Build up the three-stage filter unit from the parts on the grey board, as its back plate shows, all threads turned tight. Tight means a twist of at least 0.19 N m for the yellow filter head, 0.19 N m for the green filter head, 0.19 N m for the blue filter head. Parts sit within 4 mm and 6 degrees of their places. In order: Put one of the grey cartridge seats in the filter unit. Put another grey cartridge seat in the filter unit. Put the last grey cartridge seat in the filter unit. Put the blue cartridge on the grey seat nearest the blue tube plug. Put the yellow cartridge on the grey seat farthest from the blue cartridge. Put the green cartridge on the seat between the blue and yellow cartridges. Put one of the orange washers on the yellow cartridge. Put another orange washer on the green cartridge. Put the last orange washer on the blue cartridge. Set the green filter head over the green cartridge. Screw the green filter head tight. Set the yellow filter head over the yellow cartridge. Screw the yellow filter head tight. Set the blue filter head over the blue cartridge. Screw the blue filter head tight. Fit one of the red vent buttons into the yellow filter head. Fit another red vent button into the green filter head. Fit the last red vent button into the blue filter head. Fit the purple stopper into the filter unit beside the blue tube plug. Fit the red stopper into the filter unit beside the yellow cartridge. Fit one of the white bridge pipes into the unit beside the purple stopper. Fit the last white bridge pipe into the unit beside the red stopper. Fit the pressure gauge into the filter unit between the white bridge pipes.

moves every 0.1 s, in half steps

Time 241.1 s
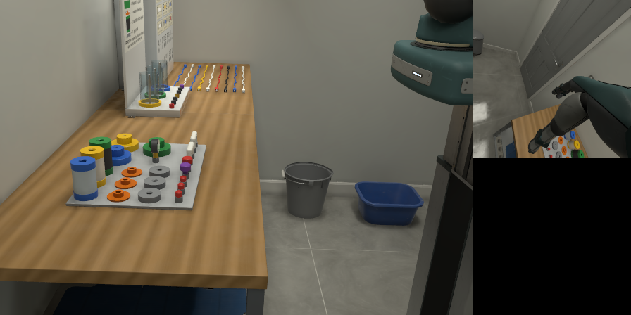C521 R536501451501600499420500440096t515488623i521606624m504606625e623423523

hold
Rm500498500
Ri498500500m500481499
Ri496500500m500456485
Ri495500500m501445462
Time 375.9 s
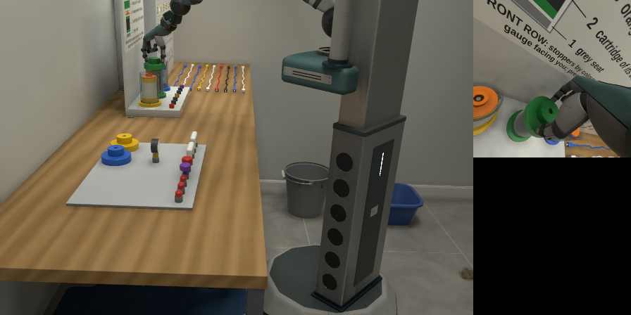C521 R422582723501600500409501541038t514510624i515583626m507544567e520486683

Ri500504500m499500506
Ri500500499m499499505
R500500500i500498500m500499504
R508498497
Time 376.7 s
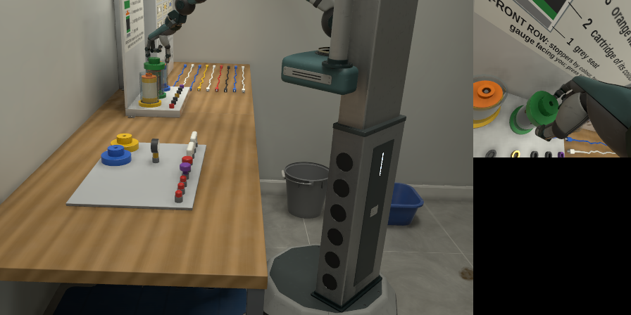C521 R427581722500600500409500541042t515510624i515591625m507543574e522482682

R534500508i500493500
R534500496i500489500
R532500483i501486500
R521500471i503483501
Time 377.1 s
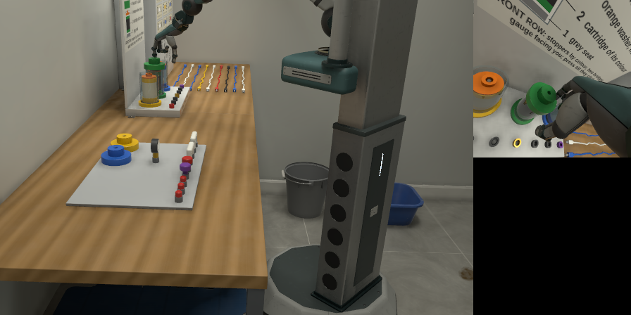C521 R433581723500600500410500543043t515510624i511593624m506543574e526478682

R511500459500494500500i505481501
R494500453502492499500i505481501
R475502447502488499500i505484500
R461504457t501501500i504498500
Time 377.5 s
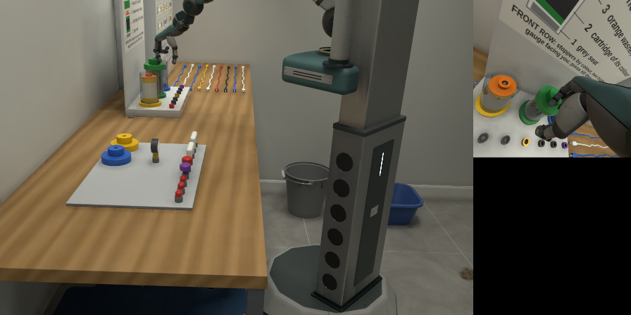C521 R432581715500600500408500540031t515510624i517569624m507543574e526477680

R461504483i502506501
R470502506i500509501
R474502518i500513502
R479504529500502500500i499516502
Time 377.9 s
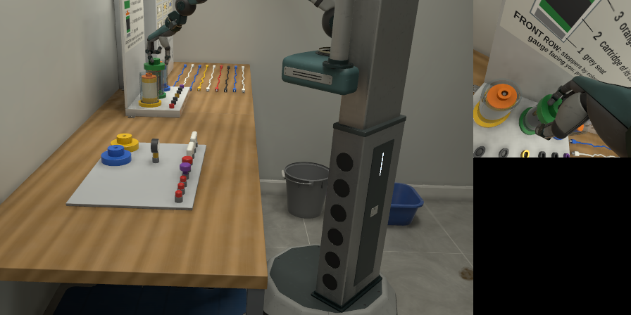C521 R426581715500600500408500538031t515511624i520571625m507543574e523480679

R490504538500506500500i498517501
R507502542i497514500
R522504536500506500500i496506499
R527504522500506500500i496500500
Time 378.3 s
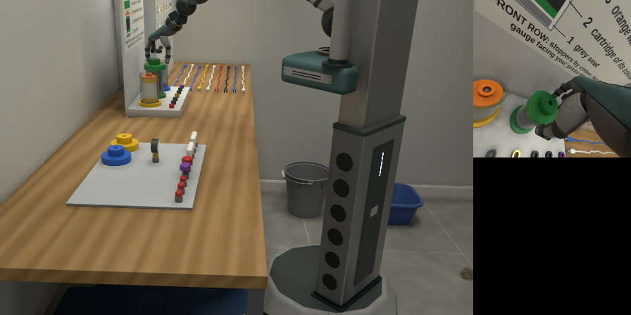C521 R427582722500600500409500542042t516510624i517593625m507543574e523482682

R530502508i497496500
R532502497i496492500
R531502486i498488500
R524502474499498498500i500483501
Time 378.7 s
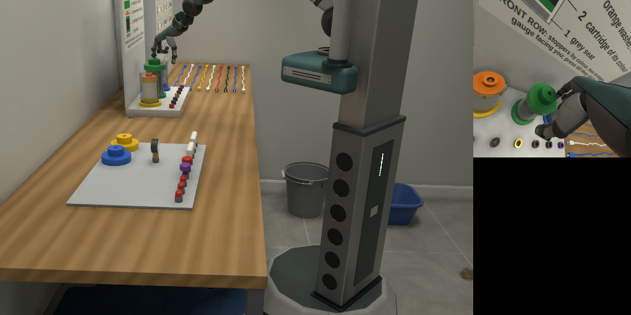C521 R433582723499600500410499543045t516510624i511598623m507543574e526478682

R511502463499496498500i503480502
R497502453500492500500i504477502
R481502448502490499500i505475501
R466502443502488499500i505473501
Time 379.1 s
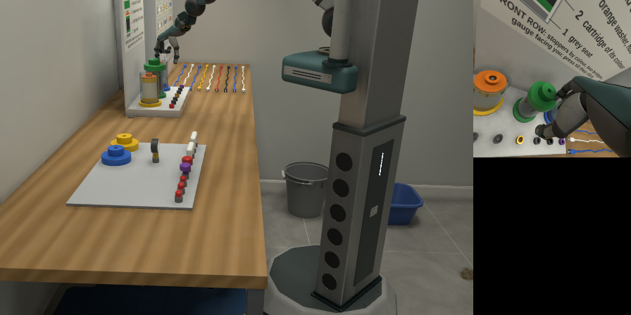C521 R435582722499600499410499544040t515510624i512588624m507543574e526477682

R453504442503486498500i506475500
R445506445
R441508463i503502501
R465508505501496497500i500514503
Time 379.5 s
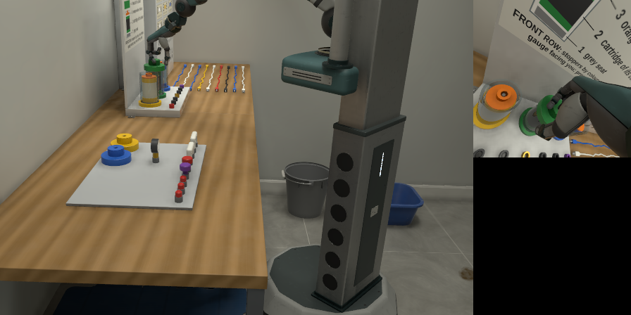C521 R425582715500600500408499539026t516511624i518560622m507543574e523480680

R492504534499502498500i499518503
R502504538500504500500i499523503
R502504535i497527503
R508504536i495529502
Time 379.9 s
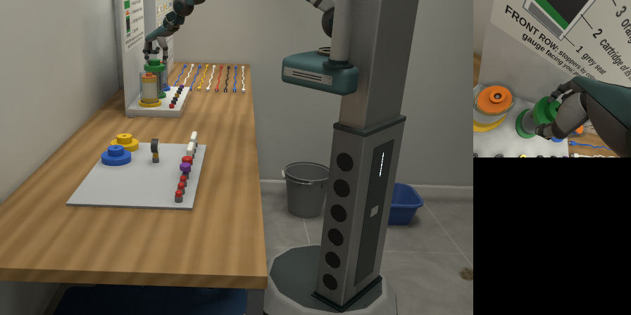C521 R425582718500600501408499540037t516511624i521583626m507543574e522482681

Ri493520499
R506504508i494506499
R496500491i496498500
R498500497i499492501
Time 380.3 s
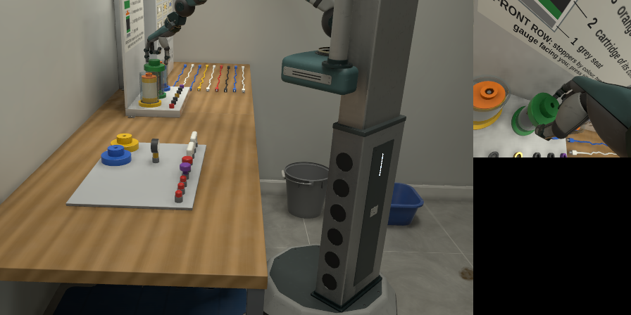C521 R426583720500600500409500541042t516510624i513592625m507543574e522483682

R510502510500502500500i501491501
R519504516500504500500i502492500
R526504514i501491500
R532502507499504498500i501489500
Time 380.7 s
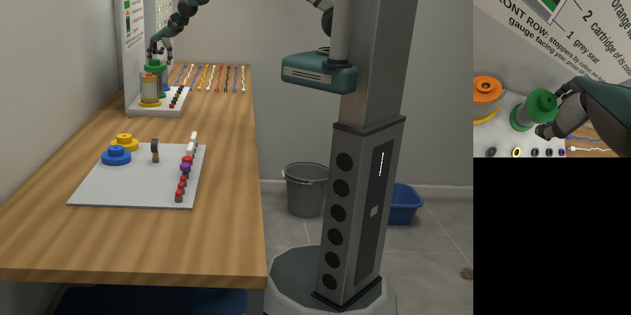C521 R429583723500600500410499543042t516510624i514592625m507543574e523482683

R534502496499502498500i501487500
R530502484i502485500
R520502472i503484501
R510502464500494500500i504484501
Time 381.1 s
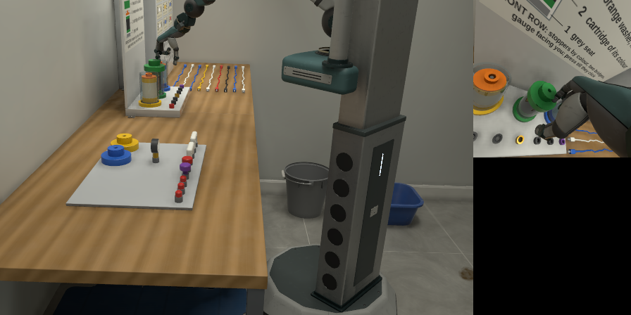C521 R435583722499600499410500544037t516510624i513582625m507543574e526478682

R497502461502492499500i504490501
R488502455502492499500i504495500
R497504461501494497500i503504501
R508504470499496498500i502508501
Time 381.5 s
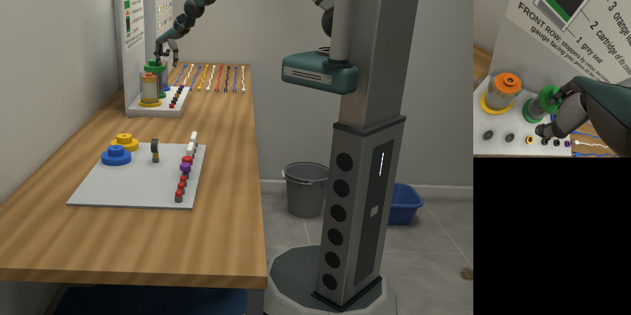C521 R435583714500600500408500540033t516511624i517574625m507543574e526476679

R492500474500494500500i501508500
R465498478500494500500i498507500
R449500493500496500500
R448502509500498500500i498503500
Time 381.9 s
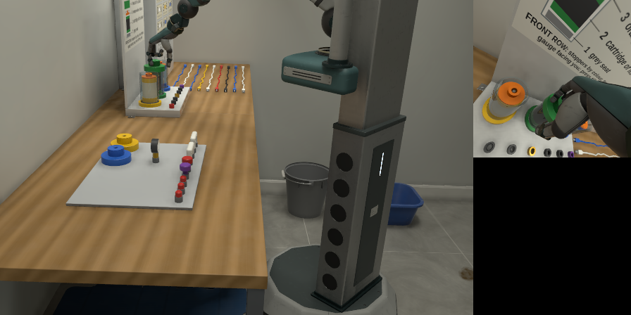C521 R427583712500600500407500537037t516511624i516582626m507543574e524479678

R457500525500500500500
R467500537500504500500
R482504548500506500500
R495506549501506502500
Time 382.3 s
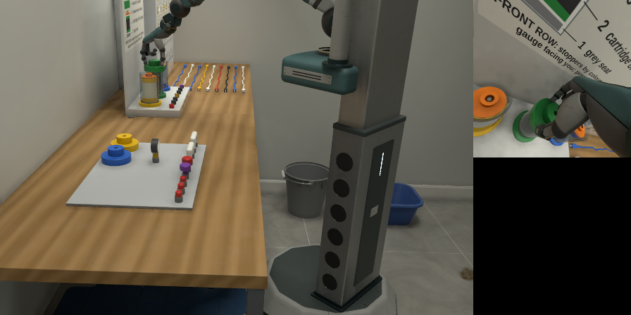C521 R422584721501600500408501540037t515510624i515583625m507543574e519486682

R502502530501504502500
hold
hold
hold
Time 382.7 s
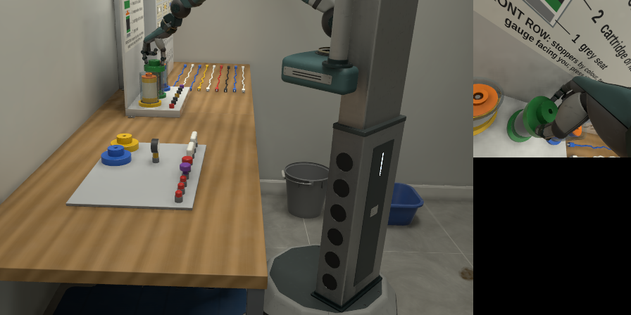C521 R422584723500600500409500541037t515510624i515583625m507543574e519487683

Rt500505500i500495500
hold
R500500500t500505500i500495500
Rt500504500i500495500
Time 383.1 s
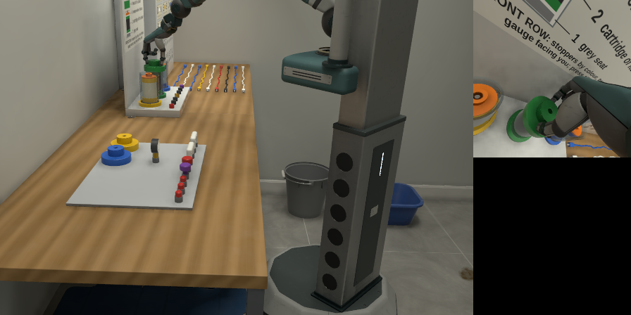C521 R422584723500600500409500541030t516515624i515578626m507543574e519487683

Rt500504500i500495500
Ri500495500
Rt500499500i500495500
Ri500495500
Rt500501500i500499500
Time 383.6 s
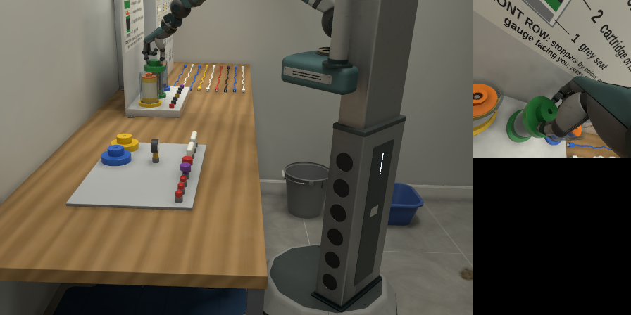C521 R422584723500600500409500541025t515517624i515572625m507543574e519487683

Rt500508499i501493498m500500499
Rt500514498i501488497m500500497
Rt501516497i502484496
Rm500500497
Rt501516497i502484496m500500497
Rm500500497
Rm500500497
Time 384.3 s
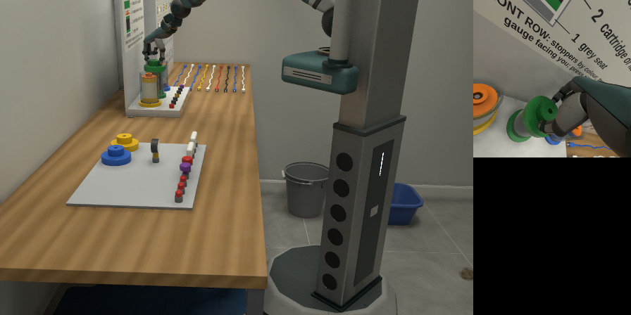C521 R422584723500600500409500541023t516519624i515571625m507543569e519487683

hold
Rm500500497
hold
Rm500500497
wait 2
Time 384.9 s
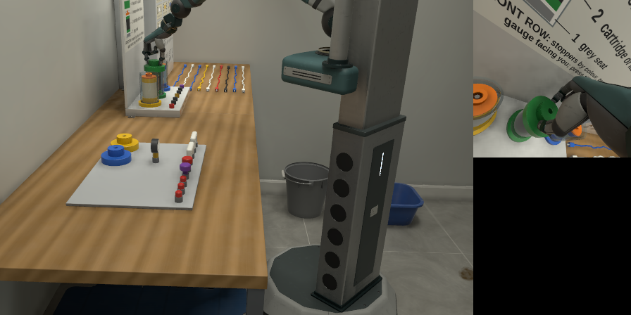C521 R422584723500600500409500541023t516519624i515571625m507543564e519487683

Rt501514498i502486497m500500501
Rt500500499i500500499m500500503
Rt499495500i500505500
Rt494496500i505504500m500500503
Rt487500500i513500500m500500503
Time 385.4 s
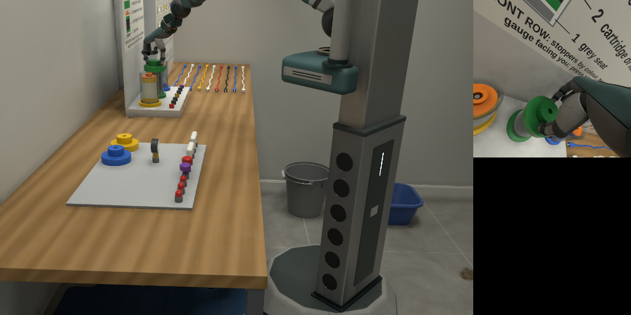C521 R422584723500600500409500541029t512515624i518575625m507543568e519487683

Rt482506500i518494500
Rt483508500i515492500m500500502
Rt493510500i507491499
Rt504514500i497487498m500500501
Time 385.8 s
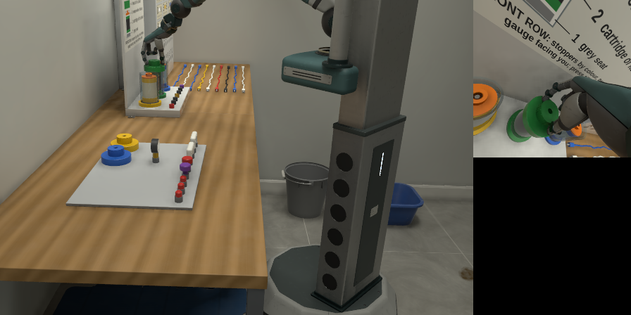C521 R422584723500600500409500541015t495524624i535566625m507543570e519487683

Rt511518499i491484496m500500501
Rt515512500
Rm500500501
Rt515510499i491487496
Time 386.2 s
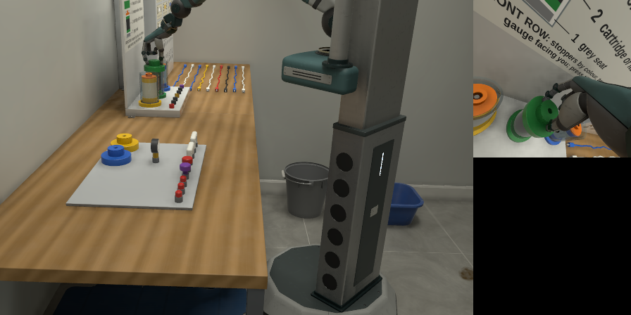C521 R422584723500600500409500541014t500525625i533565625m507543571e519487683

Rt514511498i490487495
Rt515512497i489487495
Rt516514497i490486495
Rt516516496i491486495
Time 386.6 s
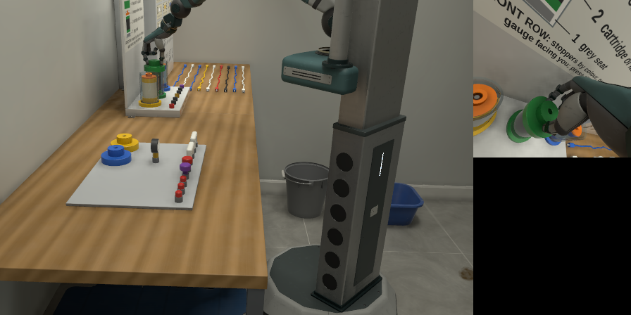C521 R422584723500600500409500541021t506520625i523569625m507543571e519487683

Rt515517496i493484495m500500501
Rt514518496i495484496
Rt509499500i495501500
Rt509497500i497503500
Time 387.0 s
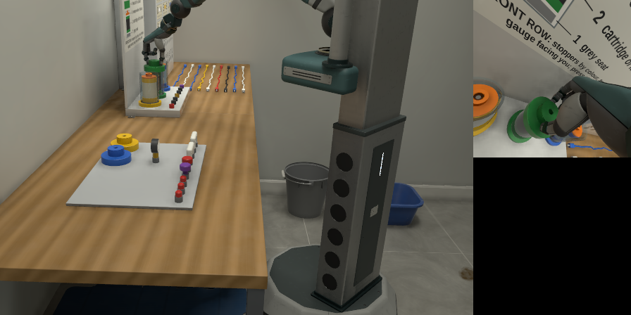C521 R421584722500600500408500540025t511518624i515572625m507543572e519487683

Rt509496500i498505500
Rt501497500i501503500
Rt490499500i510501500
Rt481504500i517496500
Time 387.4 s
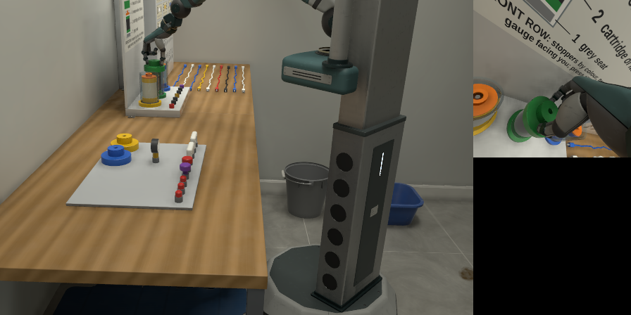C521 R422584723500600500409500541029t511514625i521575625m507543572e519487683

Rt480508500i519492500
Rt487510500i511491500
Rt499513500i501488499
Rt509517499i493484496
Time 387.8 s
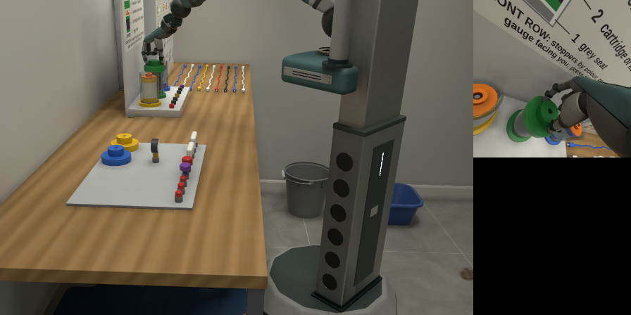C521 R422584723500600500409500541013t496526625i534565625m507543572e519487683

Rt512517498i491483495
Rt514511500i491487496
Rt515510500
Rt516510499i490487495
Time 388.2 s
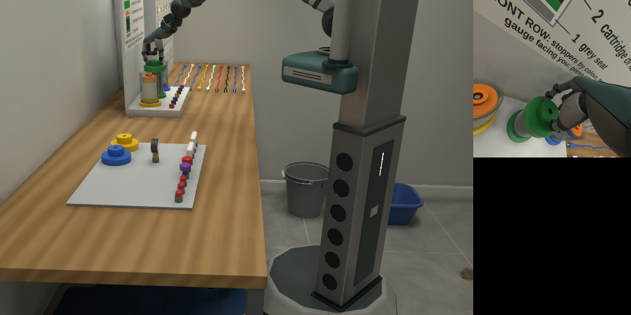C521 R422584723500600500409500541012t497526624i532565625m507543572e519487683

Rt518511498i490488495
Rt519511498i489488495
Rt521513497i490488495
Rt521514497i491487495
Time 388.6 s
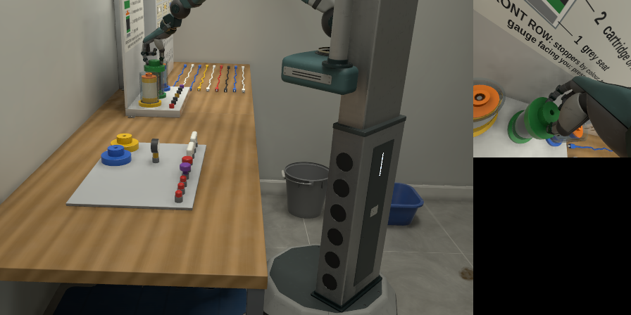C521 R421584722500600500408500540017t498522623i523567625m507543572e519487683

Rt522515498i493486496
Rt523516498
Rt520512500i497490498
Rt521502502i496501500
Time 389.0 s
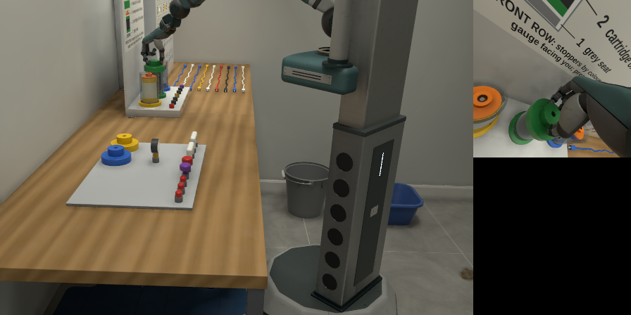C521 R421584721500600501408499539020t496520622i518567625m507543572e519487682

Rt522494502i496508500
Ri496508500
Rt506497500
hold
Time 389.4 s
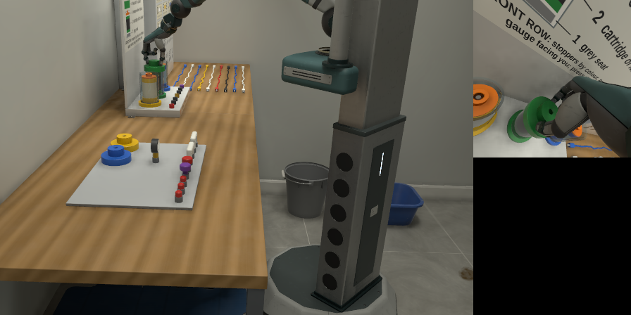C521 R422584723500600500409500541029t517515624i514576625m507543572e519487683

Rt499499500i501501500
Rt500501500i501500500
Rt499501500i500501500m500500501
Rt498501500i500502500m500501502
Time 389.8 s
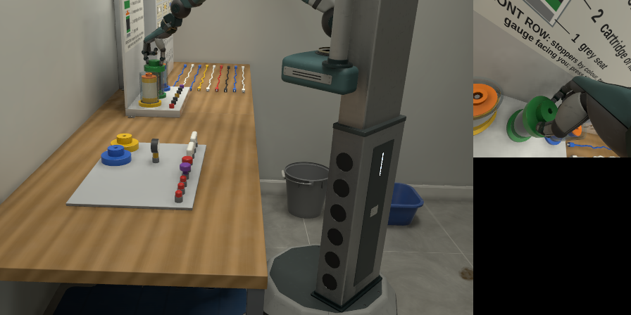C521 R422584723500600500409500541030t516515624i515577625m507543573e519487683

hold
Rt499497500i500505500
hold
hold
hold
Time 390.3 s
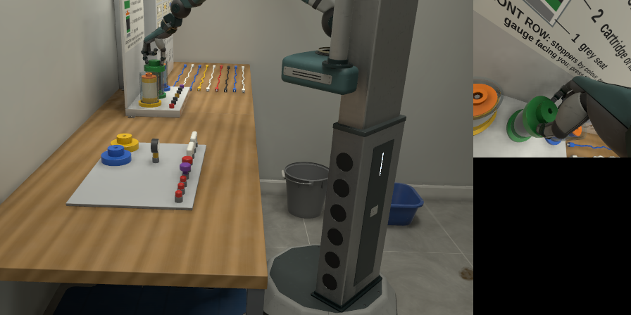C521 R422584723500600500409500541035t515513624i515581625m507544574e519487683

R500492500
R500472500
R499454496
R500446486
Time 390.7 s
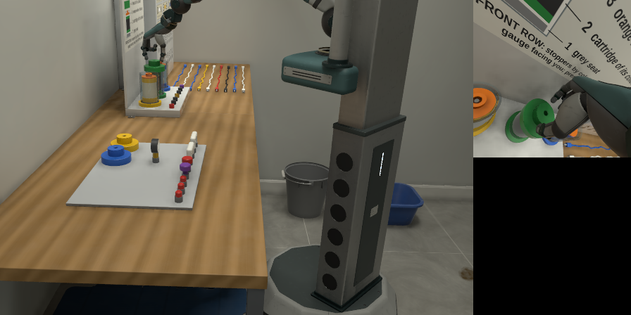C521 R422579723500600500409500541035t515513624i515581625m507544574e521484682

R500456464500496500500
R499486431500490500500
R498512402500484500500t500499500i500501500
R497520383500480500500
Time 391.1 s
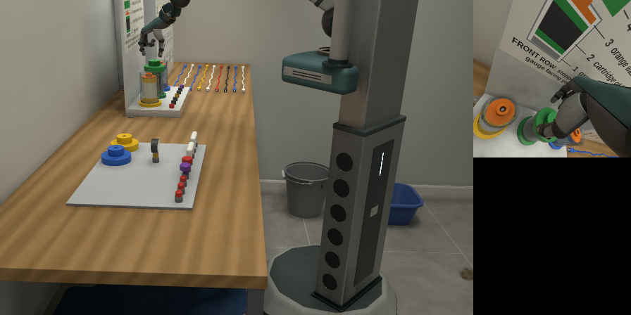C521 R421575709499600500406499534035t515512624i515582625m507544574e522479676

R496524374499480498500
R497526371499480498500
R495528370500478500500
R495530370500478500500
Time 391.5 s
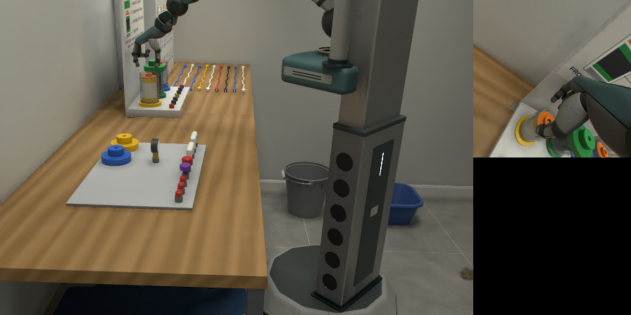C521 R421580682500600500402500519036t515512624i515582625m507544574e521478666

R498532370500478500500
R497534371500478500500
R497536371500480500500
R497534371498480501500
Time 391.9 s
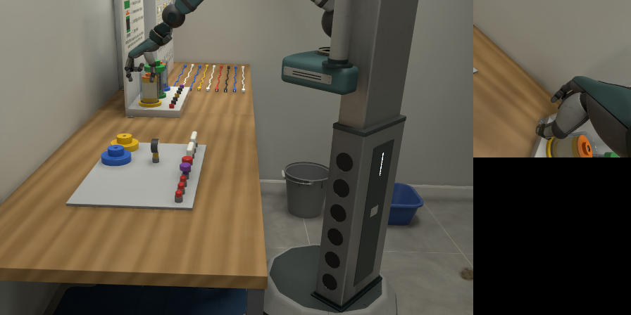C521 R420588654500600500400500502036t515512624i515582625m507544574e518480656

R497536371500480500500
R497536371500478500500
R499536372500478500500
R499536372500480500500
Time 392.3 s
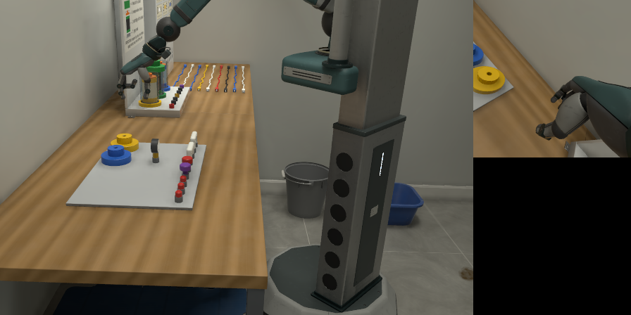C521 R419596627500600500401500485036t515512624i515582625m507544574e514486644

R499534375498480501500
R497534379498482501500
R497532390498484501500
R500528408500486500500
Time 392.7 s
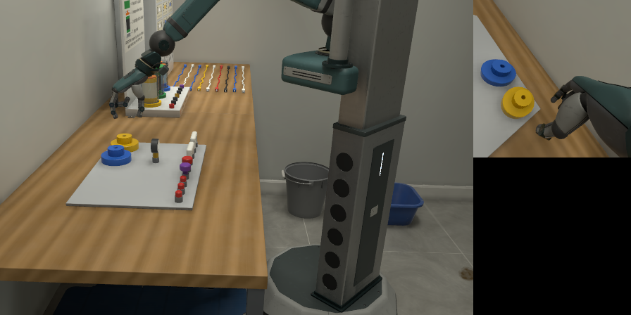C521 R419603601500600500404500472036t515512624i515582625m507544574e511495633

R501522427500488500500
R500516451
R500512471498496501500
R501506487
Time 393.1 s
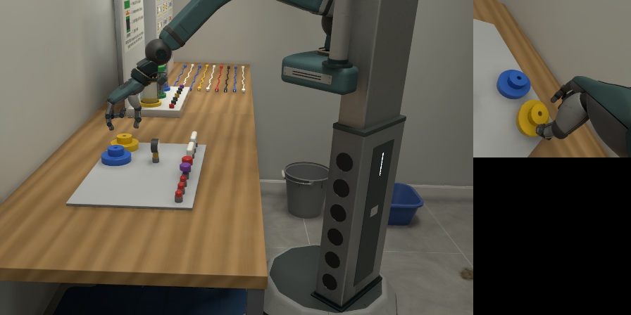C521 R418607590500600500406500466036t515512624i515582625m507544574e510501627

R502500496
hold
hold
R498512501
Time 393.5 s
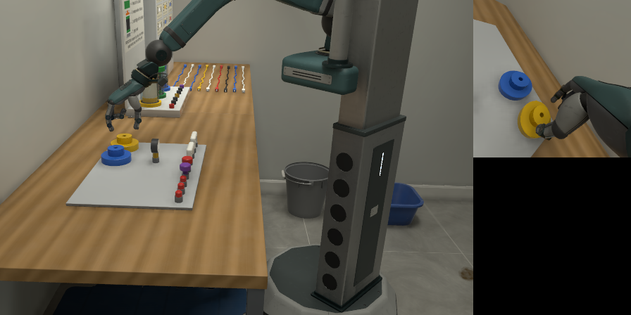C521 R419608589500600500406500466036t515512624i515582625m507544574e510501627

R497524499
R497530499
R500530500t500505500i500495500
R501522502
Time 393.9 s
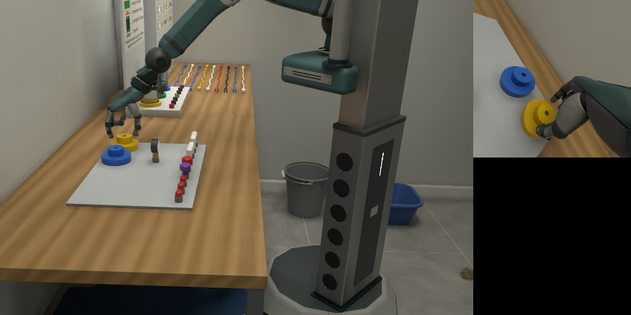C521 R418613589500600500406500466035t515512624i515581625m507544574e508505626

R501516502t500505500i500495500
Rt500504500i500495500
R500502500t500503500
Rt500503500i500496500
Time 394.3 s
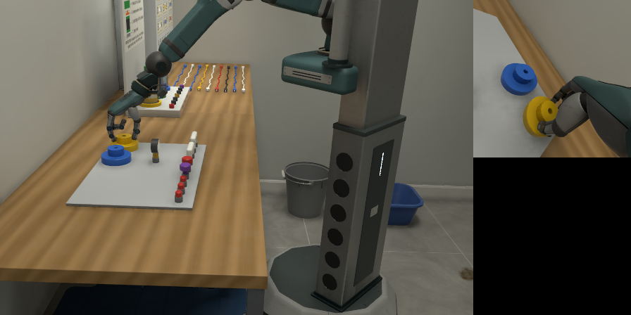C521 R418616589500600500406500466026t515518624i515575625m507544574e508507626

Rt500504500i500496500
Rt500501500i501498500
Rt500507499i501493499m500499498
Rt501513498i502487498m500500497
Rt501515497i502485497m500500497
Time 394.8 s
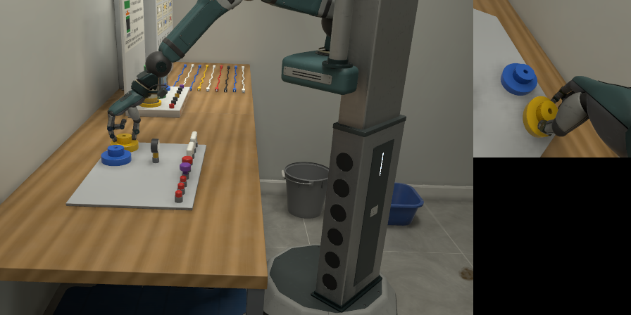C521 R418616589500600500406500466023t515519624i515573625m507544572e508507626

R500496500t501516497i501485497m500500497
R500480500t501517497i501485497m500500497
R501460504m500500497
R501438519500502500500m500500497
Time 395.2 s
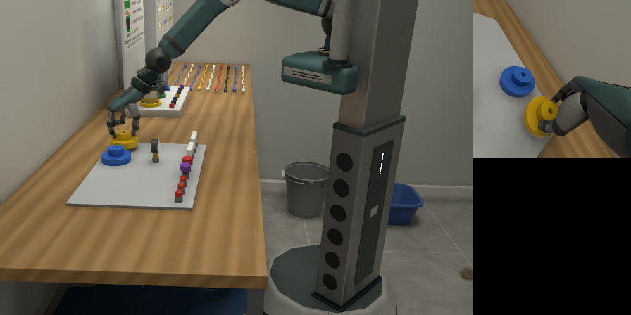C521 R418612590500600500406500466023t515520624i515573625m507544569e509504627

R501424540500506500500
R503432571500512500500t501515497i502484496m500500497
R504446597500516500500
R502456613500518500500m500500497
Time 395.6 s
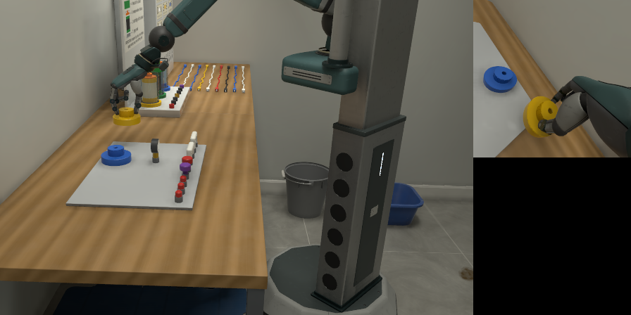C521 R419597604499600500404499473023t515520624i515572625m507544565e513491634

R503458617502518499500
R504460619502518499500
R502460620502520499500m500501499
R502460620500520500500
